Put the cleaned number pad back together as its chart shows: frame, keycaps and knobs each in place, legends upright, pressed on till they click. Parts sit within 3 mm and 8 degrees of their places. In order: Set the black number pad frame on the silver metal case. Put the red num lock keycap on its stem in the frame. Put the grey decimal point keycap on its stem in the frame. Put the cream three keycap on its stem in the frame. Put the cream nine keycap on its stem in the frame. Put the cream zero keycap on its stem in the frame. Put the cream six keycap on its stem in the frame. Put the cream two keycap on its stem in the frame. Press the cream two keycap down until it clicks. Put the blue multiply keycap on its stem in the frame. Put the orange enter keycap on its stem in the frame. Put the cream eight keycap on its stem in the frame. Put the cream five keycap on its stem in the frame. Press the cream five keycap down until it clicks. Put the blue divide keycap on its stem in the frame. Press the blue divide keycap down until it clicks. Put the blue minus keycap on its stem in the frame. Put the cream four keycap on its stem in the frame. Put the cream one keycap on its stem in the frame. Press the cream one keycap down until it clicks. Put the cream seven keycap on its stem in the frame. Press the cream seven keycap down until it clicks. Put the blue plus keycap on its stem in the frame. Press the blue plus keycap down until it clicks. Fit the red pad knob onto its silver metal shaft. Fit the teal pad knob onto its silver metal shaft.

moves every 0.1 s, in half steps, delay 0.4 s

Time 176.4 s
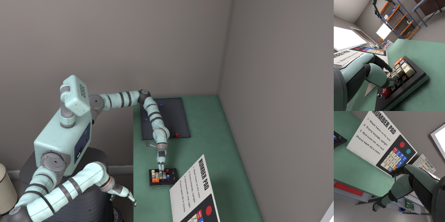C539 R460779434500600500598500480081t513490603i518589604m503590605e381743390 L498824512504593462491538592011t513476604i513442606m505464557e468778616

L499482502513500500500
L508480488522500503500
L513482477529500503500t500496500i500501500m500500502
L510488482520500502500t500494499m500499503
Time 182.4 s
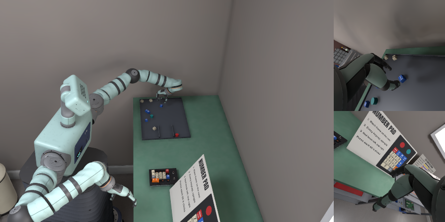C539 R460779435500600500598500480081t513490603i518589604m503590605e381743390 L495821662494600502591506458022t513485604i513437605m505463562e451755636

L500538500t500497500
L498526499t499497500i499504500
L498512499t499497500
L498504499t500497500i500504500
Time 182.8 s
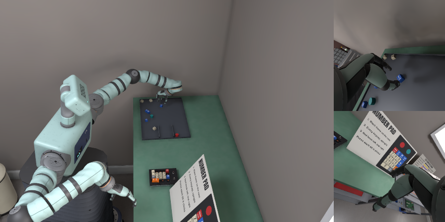C539 R460779435500600500598500480081t513490603i518589604m503590605e381743390 L495824663495600502591506458020t513484604i513439605m505463562e451756636

Lt500497500i500505500
Lt500497500
Lt500497500i500505500
Lt500497500i501505500
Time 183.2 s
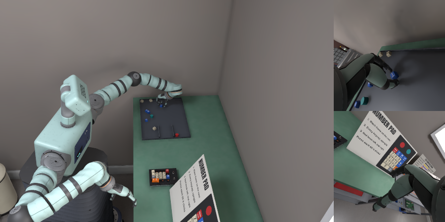C539 R460779435500600500598500480081t513490603i518589604m503590605e381743390 L496830663495600502591506458015t513481604i512443605m505463562e453760635

Lt500496500i501505500
Li501505500
Lt500499500i500502499
Lt500495499i500506498m500500498
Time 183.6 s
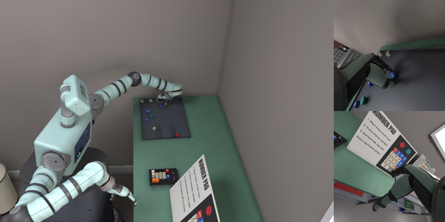C539 R460779435500600500598500480081t513490603i518589604m503590605e381743390 L496830663495600502591506458009t513478604i513448605m505463562e453760635

L496496499t501493498i501508497m500500497
L496490499
L498480499t500491498i501508498m500500497
L498474499
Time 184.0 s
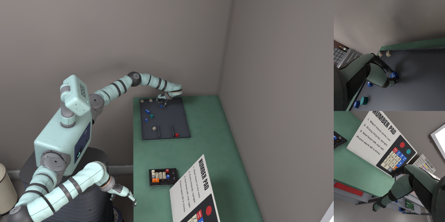C539 R460779435500600500598500480081t513490603i518589604m503590605e381743390 L496830663495600502591506458007t513477605i513451606m505463562e453760635

L497474495m500500497
L500480479501510498500t501492498
L504490459499520497500
L509496430497534495500m500500498
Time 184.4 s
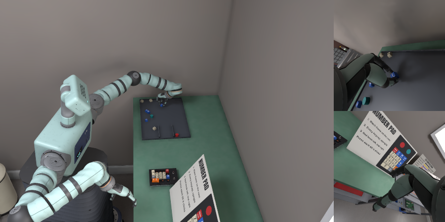C539 R460779435500600500598500480081t513490603i518589604m503590605e381743390 L496828663495600502591506458006t513476604i513452605m505463559e452759635

L512496405495548494500
L515494390494556494500
L517496384492558493500m500500498
L516498381489558495500e515488484
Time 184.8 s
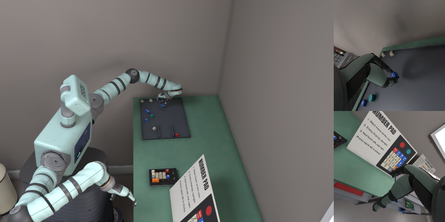C539 R460779435500600500598500480081t513490603i518589604m503590605e381743390 L497825656497600502585504448006t513476604i513452606m505463557e450755637

L515496383489558496500
L515496383490560497500
L513498383490560497500
L511498382488558498500
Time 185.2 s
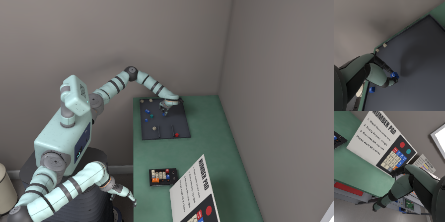C539 R460779435500600500598500480081t513490603i518589604m503590605e381743390 L501825632502600498556497417006t513476604i513452606m505463554e449752637

L513496383488560498500
L511496382489560501500
L511496382489560503500
L511496382489560503500
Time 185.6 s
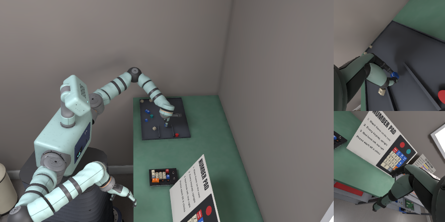C539 R460779435500600500598500480081t513490603i518589604m503590605e381744390 L504825605502600490513490401006t513476604i513452606m505463554e454750632

L509496381491560503500
L507490383490558505500
L507484383490558505500
L507482381490560505500
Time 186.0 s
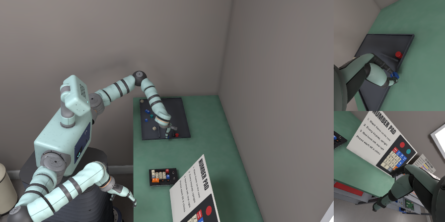C539 R460779435500600500598500480081t513490603i518589604m503590605e381743390 L507824579494598484468483407006t513476604i513452606m505463554e462751623

L506484380491560508500
L506490380493560508500
L505496382494558506500
L502498392494554506500
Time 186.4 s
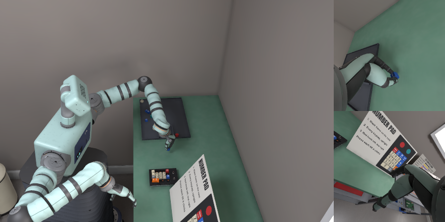C539 R460779434500600500598500480081t513490603i518589604m503590605e381743390 L509822552482597483431476432006t513476604i513452606m505463554e470751611

L500500406496546507500
L500500433496534505500
L500498458497522501500
L500498481498510499500
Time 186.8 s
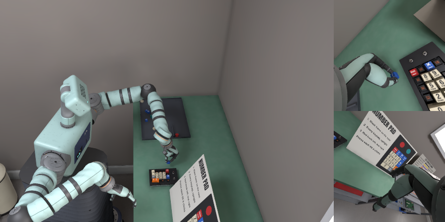C539 R460779434500600500598500480081t513490603i518589604m503590605e381743390 L509821526470595490410468469006t513476604i513452606m505463554e477753594

hold
hold
hold
hold
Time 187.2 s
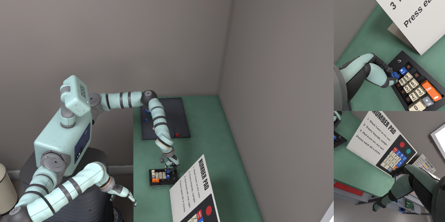C539 R460779434500600500598500480081t513490603i518589604m503590605e381743390 L509821513465594497407465490006t513476604i513452606m505463554e479755582

hold
hold
L499498504
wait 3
L497504501t502494499i501506498
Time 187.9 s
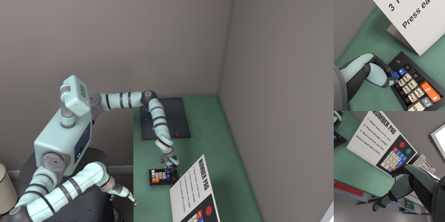C539 R460779434500600500598500480081t513490603i518589604m503590605e381743390 L509822513465594496407465491006t513476604i513452606m505463554e479755582

L497512501t502495499i501505498
L499512502m500500501
L499510502t500496499i500504499m500500502
L499506502i500503499
Lm500500502
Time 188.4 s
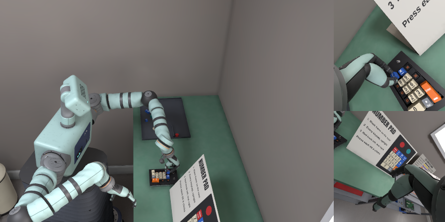C539 R460779434500600500598500480081t513490603i518589604m503590605e381743390 L509823513465594496407465491006t513476605i513452606m505463554e479755582

Lt500496499m500500502
Lt500497499
Lm500500502
Li500503499
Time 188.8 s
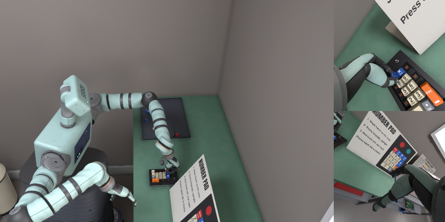C539 R460779434500600500598500480081t513490603i518589604m503590605e381743390 L510825512465594496407465491007t514476605i513451606m506463555e479757581

Lt500497500i500502500
L497498501t500499500i500501500m500500499
Lt500501500i500499500
Lt500502500
L497498503t500502500i500498500
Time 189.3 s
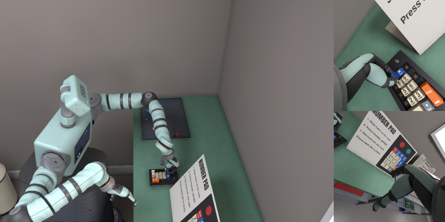C539 R460779434500600500598500480081t513490603i518589604m503590605e381743390 L510825512465594496407465491007t514477604i513451605m506463558e479757581

Lt500503500i499497500
Lt500503500
Lt501503500i500498500
Lt500502500
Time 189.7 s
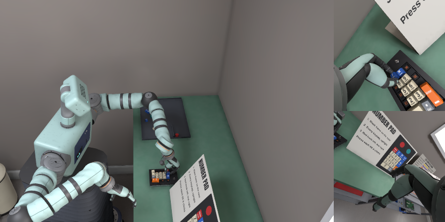C539 R460779434500600500598500480081t513490603i518589604m503590605e381743390 L510825512465594496407465491009t513478605i513450606m506463557e479757581

Lt500499500i500496500m500500502
L497496501t499497500m500501503
L496494501t499496500m500501503
L491494501m500500503
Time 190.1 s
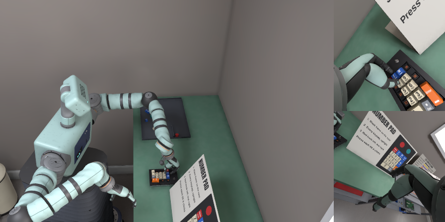C539 R460779434500600500598500480081t513490603i518589604m503590605e381743390 L509825513465594496407465491013t514481605i513447606m506463557e479757581

L491494501
L493492502
L495486503500500492500m500500501
L495480503501500482500
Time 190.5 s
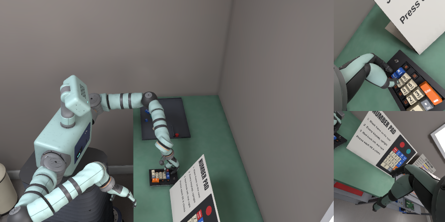C539 R460779434500600500598500480081t513490603i518589604m503590605e381743390 L509825512465594496407465491012t513478605i513444606m506464560e479757581

L483482507504500468500
L472486510504500459500
L477490507503500471500
L491496503
